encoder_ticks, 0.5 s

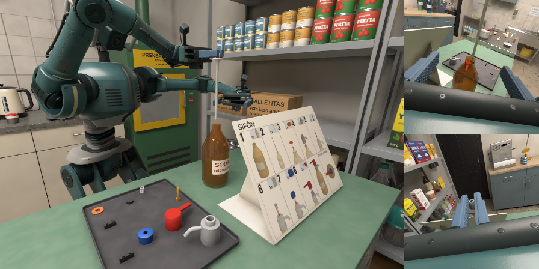R joints 138 0 -114 100 -128 97 -65, 528 -3 435, 94 -33 -1, -33 -94 -1, 11. L joints 89 51 -95 82 0 57 -95, 534 117 268, 4 -100 -6, -100 -4 -1, 110. Torso joints 393. Base. Camera 783 -618 382, -43 86 -29, 89 45 1
3622,2042,749,3183,597,3148,1304,11,3060,2632,965,2978,2045,2698,963,110,393,0,0,2048

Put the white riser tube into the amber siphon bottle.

3601,2037,726,3205,574,3157,1341,0,3079,2484,942,2753,2052,2778,975,110,392,0,0,2048
